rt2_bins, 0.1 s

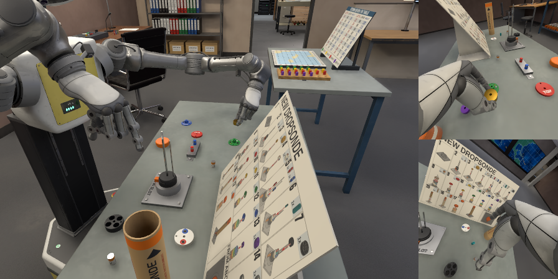R 554 -248 292, 0 0 -100, 100 0 0, 73, tips 9 -10 133, 17 112 134, 6 47 81, -11 43 72. L 622 350 76, -37 -18 -91, -44 90 0, 17, tips 15 -27 134, 16 -72 136, 7 -48 68, -11 -46 60. Base. Camera 933 -574 566, -38 77 -52, 90 43 -1

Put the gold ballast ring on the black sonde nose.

0 128 128 128 128 128 128 74 128 128 128 128 128 128 128 128 128 128 128 128 125 110 138 128 128 128 251 128 126 127 128 130 127 128 128 128 128 128 128 128 128 128
